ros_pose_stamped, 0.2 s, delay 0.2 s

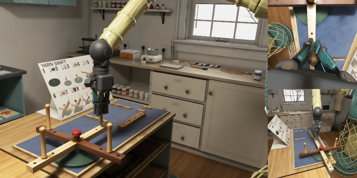R 747 -31 150, 0 -1 -100, 84 -55 0, 8. Base. Camera 377 867 525, 25 -93 -28, -96 -27 4
pose: {position: {x: 0.7473, y: -0.0313, z: 0.1497}, orientation: {x: 0.879, y: 0.476, z: -0.001, w: 0.003}}
gripper: {position: 0.0078}
base: {forward: 0.0000, left: 0.0000, turn_left: 0.000}

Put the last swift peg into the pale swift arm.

pose: {position: {x: 0.7495, y: -0.0280, z: 0.1483}, orientation: {x: 0.879, y: 0.476, z: -0.002, w: 0.004}}
gripper: {position: 0.0000}
